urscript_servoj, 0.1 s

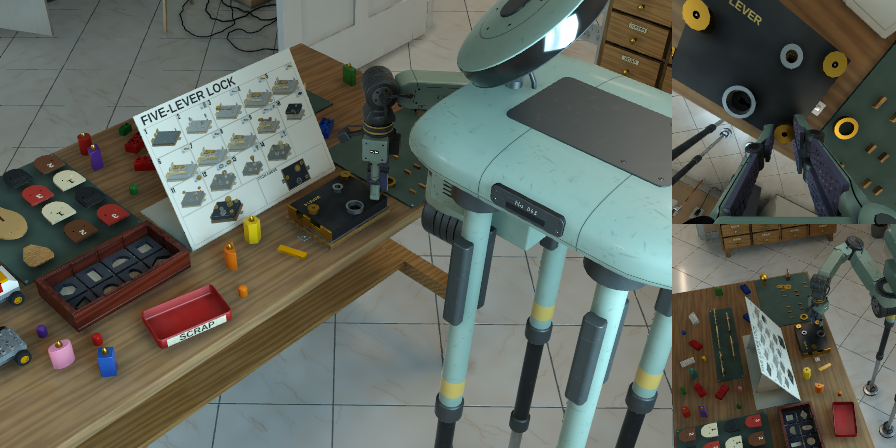R joints 87 97 -71 138 -71 97 19, 518 -87 867, 0 0 -100, 56 -83 0, 23. Torso joints 582. Base. Camera -488 1015 1960, 56 -54 -63, -70 -71 0
servoj([1.5138, 1.6924, -1.2377, 2.4054, -1.2385, 1.6989, 0.3386])
rq_move(207)
set_torso([0.582])
set_base([0.000, 0.000, 0.0000])

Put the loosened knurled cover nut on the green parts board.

servoj([1.5146, 1.6989, -1.2387, 2.4042, -1.2353, 1.6948, -0.1776])
rq_move(226)
